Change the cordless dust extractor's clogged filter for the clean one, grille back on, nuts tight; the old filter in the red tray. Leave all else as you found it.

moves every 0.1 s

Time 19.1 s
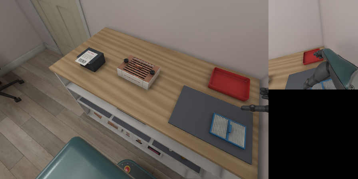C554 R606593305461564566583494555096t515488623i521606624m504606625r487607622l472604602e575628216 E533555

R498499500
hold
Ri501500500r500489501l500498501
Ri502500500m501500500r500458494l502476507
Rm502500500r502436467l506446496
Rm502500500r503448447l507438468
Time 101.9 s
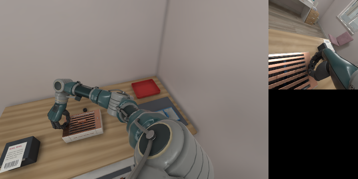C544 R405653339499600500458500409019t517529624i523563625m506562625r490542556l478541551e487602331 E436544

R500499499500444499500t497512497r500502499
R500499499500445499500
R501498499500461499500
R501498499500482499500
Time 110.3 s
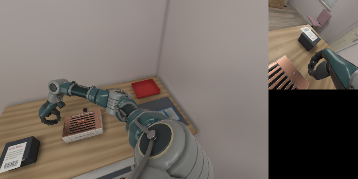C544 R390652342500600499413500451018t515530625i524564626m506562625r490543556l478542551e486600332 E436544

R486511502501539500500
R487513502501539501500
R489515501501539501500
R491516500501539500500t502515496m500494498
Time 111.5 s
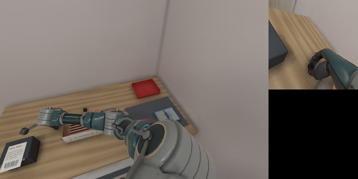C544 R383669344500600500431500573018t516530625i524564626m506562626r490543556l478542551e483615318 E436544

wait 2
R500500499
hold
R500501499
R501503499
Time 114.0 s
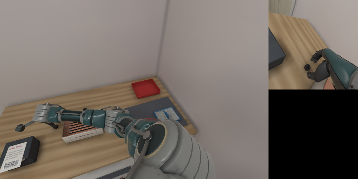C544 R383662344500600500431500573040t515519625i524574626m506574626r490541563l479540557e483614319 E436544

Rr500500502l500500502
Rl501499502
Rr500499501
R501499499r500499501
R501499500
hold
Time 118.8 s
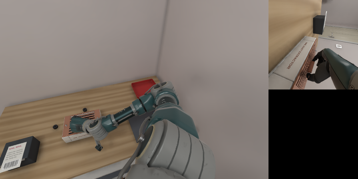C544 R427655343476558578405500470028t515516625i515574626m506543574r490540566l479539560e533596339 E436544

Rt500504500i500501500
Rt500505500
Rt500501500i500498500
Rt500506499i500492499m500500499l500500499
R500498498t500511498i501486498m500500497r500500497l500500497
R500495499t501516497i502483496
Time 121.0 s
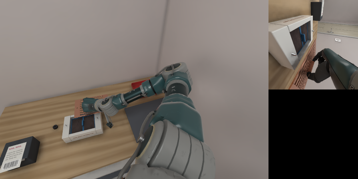C544 R438646369476558577405500470025t516519624i515572625m506545563r490543556l478542551e543576344 E436544

R523498551
R523500551
R522505550
R520516544
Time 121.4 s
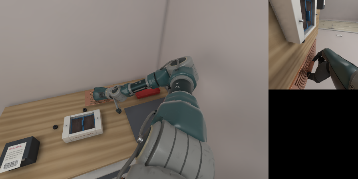C544 R447647390476558577405500470025t516519624i515572625m506545563r490543556l478542551e546570344 E436544

R516526536
R510534522
R505535509500501500500
R502532500
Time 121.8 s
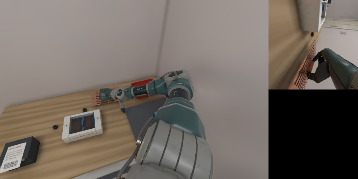C544 R451662398476559577404500471025t516519624i515572625m506545563r490543556l478542551e546582341 E436544

R500524498
R500513498500500500500
hold
hold
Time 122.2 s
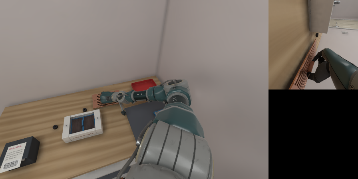C544 R451667399476559577404500471025t516519624i515572625m506545563r490543556l478542551e545591338 E436544

hold
hold
Rt499517497
hold
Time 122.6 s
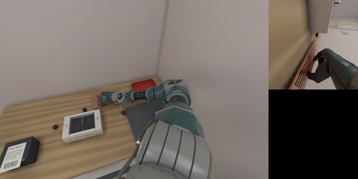C544 R451667399476559577404500471025t515519624i515572625m506545563r490543556l478542551e545591338 E436544

R499497498
hold
hold
hold
R500499498
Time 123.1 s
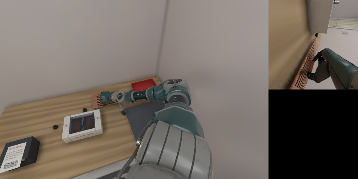C544 R451667399476559577404500471025t515519624i515572625m506545563r490543556l478542551e545590338 E436544

R500501497500501500500
R499502497499501501500
R499502498499501501500
R500503498
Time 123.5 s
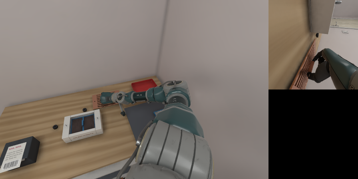C544 R450668398477560577404499472025t514519624i515572625m506545563r490543556l478542551e545592337 E436544

R500503498
R500504498
R500505498
R500504498
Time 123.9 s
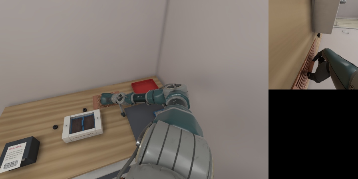C544 R450670399477560577404499472025t514519624i515572625m506545563r490543556l478542551e545595336 E436544

R500504498
R500498498t503517497
hold
hold
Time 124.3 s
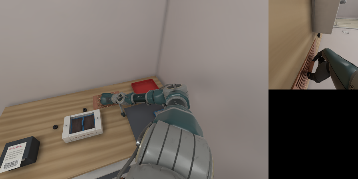C544 R450670399477560577404499472025t514519624i515572625m506545563r490543556l478542551e545595336 E436544

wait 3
Rt501511498i501489498
R500498498t500503500i500497500
R500497498t500499500i500501500
Rt500499500i500501500
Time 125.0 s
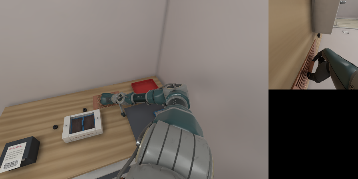C544 R451670398477560577404499472027t514518625i515574626m506545563r490543556l478542551e545595336 E436544

Rt500498500i500502500
R499497499t500498500i500502500
R499496499t500493500i500507500m500499503r500499502l500499501
R499492498i500507500m500499506r500496504l501498505
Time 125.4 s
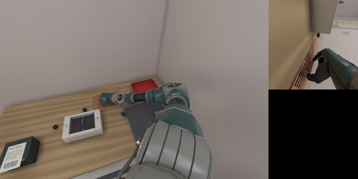C544 R450669399477560577404499472031t514515625i515577626m506545563r490543556l478542551e545594336 E436544

R498481495t501496500r500499505l500499504
R496470489m500500506r500499503l501498504
R491468474501500500500m500500506r500501505l500499504
R486473459l501499504
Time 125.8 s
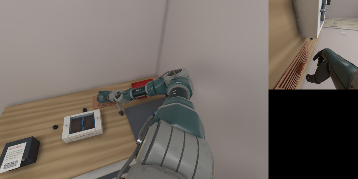C544 R448659391477559577404499472037t515511625i515582626m506544572r490541562l478539557e545581341 E436544

R484477450m500500503
R484479448r500500502
R483480447501499500500l500500501
R482481447r500499501
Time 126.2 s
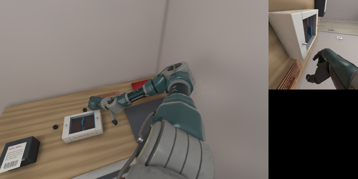C544 R441650371476559578404499471037t515511625i515582626m506544574r490541565l479539559e545575344 E436544

R482481447r500499501
R483481448
R483481449501500500500
R484482451501499500500
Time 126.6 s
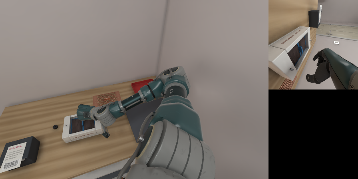C544 R434643350476558578404499471037t515511625i515582626m506544574r490540566l479539559e542580343 E436544

R485484457e485516499
R488486464
R491488471
R494491477
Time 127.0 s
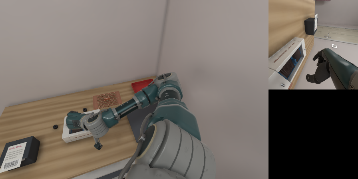C544 R430638338475558578405499470037t515511625i515582626m506544574r490540566l479539559e536587343 E436544

R496495487
hold
hold
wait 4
R501500498
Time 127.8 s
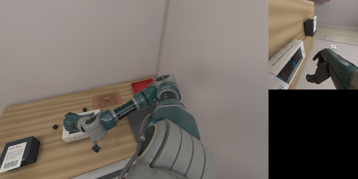C544 R429637335475558578405499470037t515511625i515582626m506544574r490540566l479539559e535589342 E436544

R501501499
hold
hold
hold
R499511503501500499500t500504500i500495500
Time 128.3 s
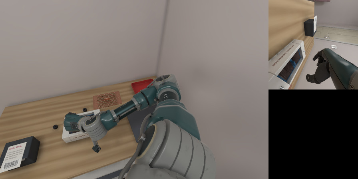C544 R429637335475558578405499470037t515511625i515582626m506544574r490540566l479539559e535589342 E436544

R498523507
R497534511t500504500i500495500
R496537513t500504500i500495500
R497536512t500504500i500495500
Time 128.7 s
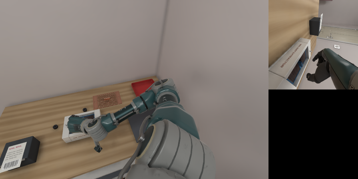C544 R428649340476557578405501470030t515515625i515577626m506544574r490540566l479539559e534594340 E436544

R497531509t500504500i500494500
R499523505t500504500i500494500
R499516502t500504500i500494500
R500508500t500505500i500494500
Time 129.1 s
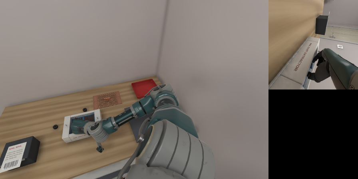C544 R427659343476557578405501470023t515519625i515571626m506544574r490540566l479539559e533598338 E436544

Rt500505500i500494500
Rt500505500i500494500
Rt501506500i501493500
Rt501506500i501492500
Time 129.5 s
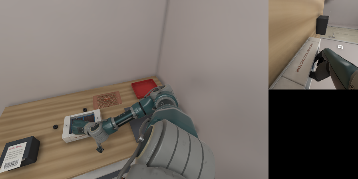C544 R427660343476557578405500470016t514524625i515566626m506544574r490540566l479539559e533599338 E436544

Rt500506499i501491499
Rt500506500i501490499
Rt500505500i501490499
Rt500504500i501492499
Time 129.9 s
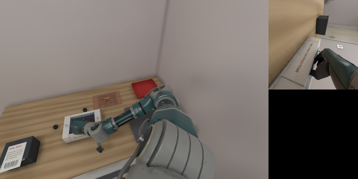C544 R426660343475557578405500470005t515532625i516559627m506544574r490540566l479539559e533599338 E436544

Rt500505500i501492499
Rt500505500
Rt500505500
Rt500503499i501493498
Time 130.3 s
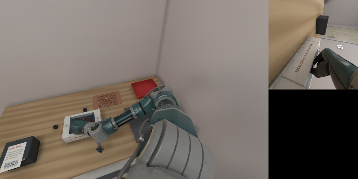C544 R426660343475557578405500470000t515535625i516556627m506544574r490540566l479539559e533599338 E436544

Rt501507497i502488496m500500498r500500498l500500498
Rt502510496i503484495m500500497r500500497l501500497
Rt501510496m500500497
Rt501511497m500500497r500500497l501501497
R502501499m500500497r500500497
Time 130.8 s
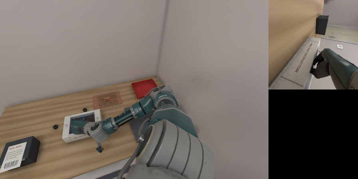C544 R426660343475557578405500470000t515536624i517553626m506544570r490540562l479539556e533599338 E436544

R502500499m500500497l500500498
R502498499m500500497r500500497l500500498
R502491499
R502483499500500500500m500500497r500501497l500501498e501487507
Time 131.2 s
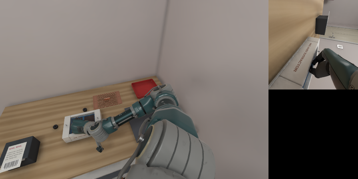C544 R427659343475557578405500470000t516536625i517554626m506544567r491540559l479540554e533598338 E436544

R502475499
R501471499t499512496i501487495m500500497l500501498
R501472499m500501498r499501499
R500475499
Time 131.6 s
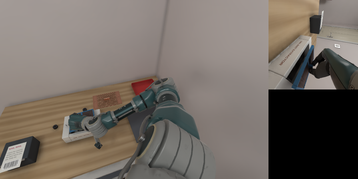C544 R427648343475557578405500470000t515533625i517550625m506545563r490541557l478541552e534592341 E436544

R500485499t500510497i501494498r499501499l500501499
R500493499t501508498i500497499m500500501r500501500l500501500
Rt502508498m500499502r500500501l500500502
Rt502510497m500499503r500500502
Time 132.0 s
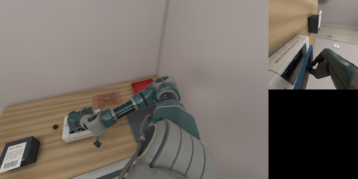C544 R427645343475557578405500470000t514533625i517551625m506545564r490542557l478542552e534590342 E436544

Rr500500502l501499502
hold
hold
R511500508500506500500t502511497i501495498m500500501r500500501l500500501
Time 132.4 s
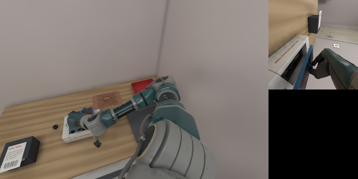C544 R427645343475557578405500470000t515533625i517551626m506544566r490542559l479541553e534590342 E436544

R523500519500512501500t502516495i501491497r499500500l501500500
R533500529501516501500t503518494i502489496m500501498r500500498l500500499
R538500533501518501500l500501498
R539500535501520501500m500500497
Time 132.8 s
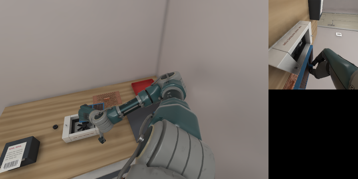C544 R441646356494557582400499493000t515534625i517551625m506545565r490542558l478541552e539585342 E436544

R539500535501521501500t503519494i502488496m500500498r500501498l500501498
R539499535501521501500
R539499535501520501500t503517494i502489496
R540500536501520501500
